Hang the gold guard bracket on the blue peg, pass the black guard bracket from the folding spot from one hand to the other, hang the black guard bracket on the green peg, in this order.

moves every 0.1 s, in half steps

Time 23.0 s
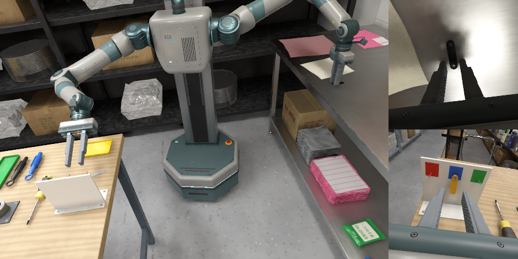C539 R377657407507535407400500492035e323640539 L659686542500600500507500400026e626582612

L498508500
L498506502
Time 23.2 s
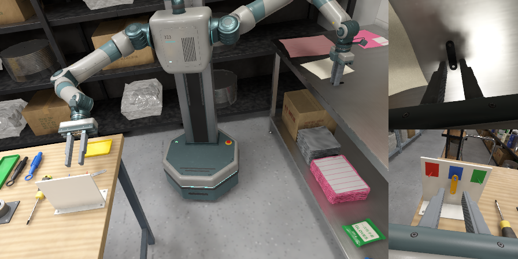C539 R377657407507535407400500492035e323640539 L659686542500600500507500400026e627583612

L498504502
L498504502
L498504502
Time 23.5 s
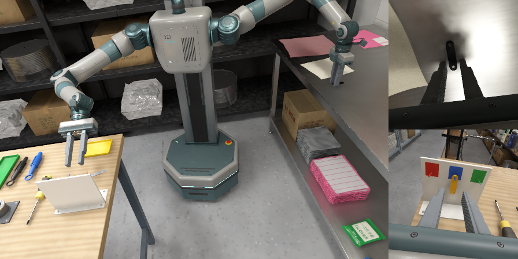C539 R376657407507535407400500492035e323640539 L659687542500600500508500400026e627583612

L500498502500500500474
hold
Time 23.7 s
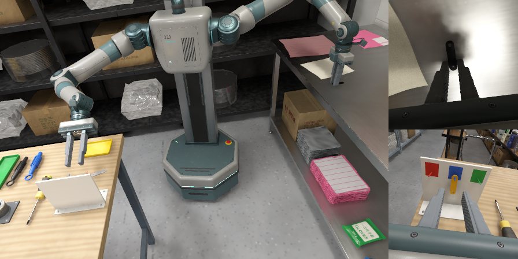C539 R376657407507535407400500492035e323640539 L659687541500600500507500400015e627583611

hold
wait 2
L498498502
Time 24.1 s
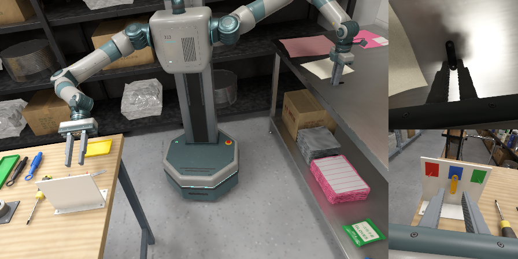C539 R377657407507535407400500492035e323640539 L659687541500600500507500400016e627583611

L498496502
R504496506500498500500 L498478502
R508496512502496500500 L498452502
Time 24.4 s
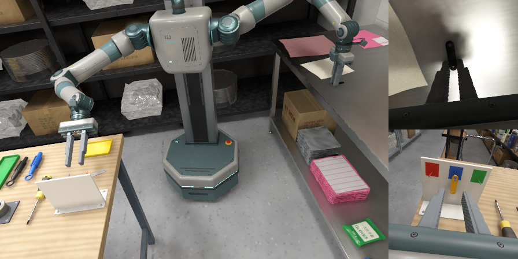C539 R377657407507535407400500492035e323640539 L659687541500600500507500400016e627582612

R516494518504492500500 L494424500
R520492524506490500500 L486408498500500504500
